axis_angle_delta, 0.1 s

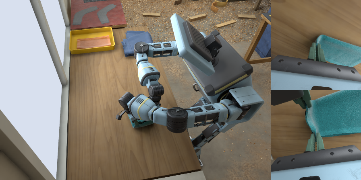R 441 26 64, 18 19 -96, 6 -98 -18, 6. L 537 36 65, -22 15 -97, 7 -98 -17, 4. Base. Camera 754 733 1198, -19 -63 -75, -96 29 0

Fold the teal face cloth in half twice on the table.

right position: 0.0 0.0 0.0; rotation: 0.31 0.95 -0.06 0.1; gripper: 0.5
left position: 0.0 0.0 0.0; gripper: 0.3
base: 0.1 -0.3 0.0
